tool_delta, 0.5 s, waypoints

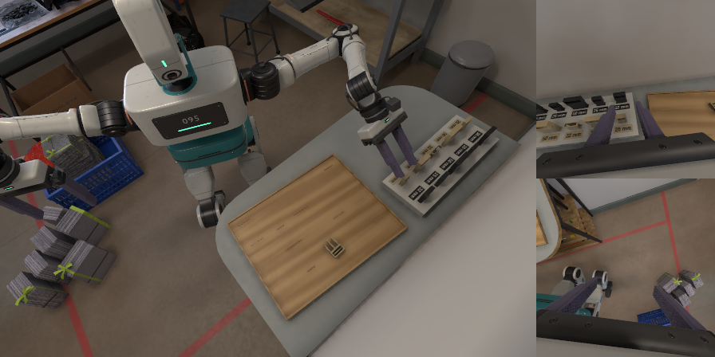R -588 601 289, 0 100 0, -97 0 -23, 128. L 310 708 416, 49 66 -56, -76 1 -65, 47. Base. Camera 833, -9 87 49, 99 11 0

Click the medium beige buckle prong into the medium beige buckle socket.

R500500501500500500500 L494696528499463500501 B500500500
